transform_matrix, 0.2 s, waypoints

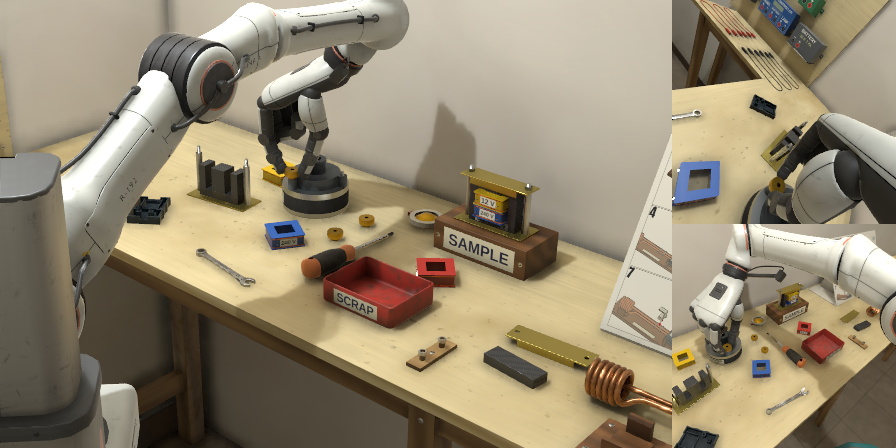R 640 -339 87, 3 -1 -100, 45 89 1, 8, tips 22 46 176, 22 87 178, 10 62 90, -14 59 80, -31 59 73. Base. Camera -1066 -262 799, 90 -8 -43, -8 -100 1
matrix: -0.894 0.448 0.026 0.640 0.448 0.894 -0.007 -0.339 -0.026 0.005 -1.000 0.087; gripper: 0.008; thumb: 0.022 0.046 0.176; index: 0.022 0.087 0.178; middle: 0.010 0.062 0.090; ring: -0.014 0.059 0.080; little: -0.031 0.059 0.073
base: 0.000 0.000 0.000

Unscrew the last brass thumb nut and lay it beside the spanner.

matrix: -0.953 0.302 0.008 0.639 0.302 0.953 -0.007 -0.339 -0.010 -0.004 -1.000 0.085; gripper: 0.000; thumb: 0.022 0.057 0.173; index: 0.024 0.073 0.175; middle: 0.010 0.063 0.089; ring: -0.014 0.061 0.080; little: -0.031 0.060 0.072
